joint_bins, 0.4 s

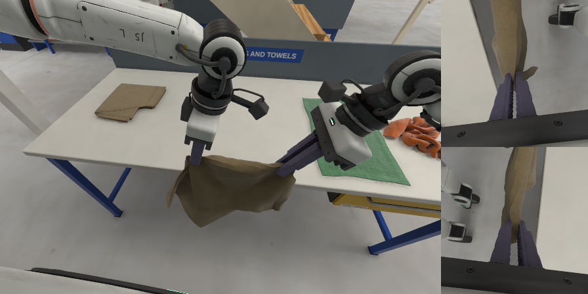R joints 73 48 -65 115 -83 82 -27, 409 -96 1018, -1 45 -89, 100 2 0, 11. L joints 115 20 -110 104 -72 89 -12, 406 113 1019, -1 25 -97, -100 -2 0, 6. Torso joints 401. Base. Head 9 49. Camera 147 12 1367, 65 10 -75, 15 -99 0

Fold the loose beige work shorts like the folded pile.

119 129 123 129 119 119 125 12 124 126 118 131 122 116 132 11 126 128 128 128 128 128
